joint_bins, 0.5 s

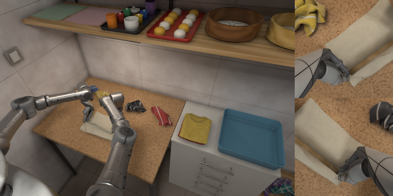R joints 72 -2 -60 42 73 -94 51, 613 102 845, -78 -4 -63, 63 2 -78, 0, tips 17 44 135, 26 55 136, 6 50 135, -11 47 60. L joints 59 49 -67 74 85 -90 32, 615 339 845, -78 4 -62, -62 3 78, 0, tips 18 -46 135, 27 -59 137, 7 -52 133, -11 -47 60. Torso joints 749. Base. Camera 83 -433 1806, 64 33 -69, 41 -91 -5

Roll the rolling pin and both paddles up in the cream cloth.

131 131 117 129 137 136 129 0 128 128 128 128 128 128 128 128 128 128 128 128 128 128 128 128 125 132 126 0 128 128 128 128 128 128 128 128 128 128 128 128 128 128 128 128
